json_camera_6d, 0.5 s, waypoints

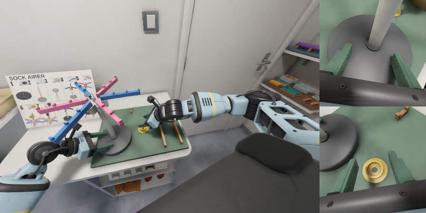R -89 77 568, -71 30 64, 35 -64 69, 54. L -255 159 514, 60 5 80, 67 50 -54, 70. Base. Head -26 43. Camera 526, 0 -73 -68
{"right": {"position": [-0.089, 0.077, 0.568], "rotation": [-0.616, -0.709, -0.343, 0.351, -0.637, 0.686], "gripper": 0.054}, "left": {"position": [-0.255, 0.159, 0.514], "rotation": [0.426, -0.864, -0.270, 0.674, 0.501, -0.543], "gripper": 0.070}, "base": [0.000, 0.000, 0.000], "head": [-0.446, 0.746]}

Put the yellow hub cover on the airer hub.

{"right": {"position": [-0.092, 0.114, 0.596], "rotation": [-0.617, -0.706, -0.347, 0.343, -0.639, 0.689], "gripper": 0.054}, "left": {"position": [-0.254, 0.159, 0.514], "rotation": [0.426, -0.864, -0.270, 0.674, 0.502, -0.543], "gripper": 0.070}, "base": [0.000, 0.000, 0.000], "head": [-0.446, 0.746]}
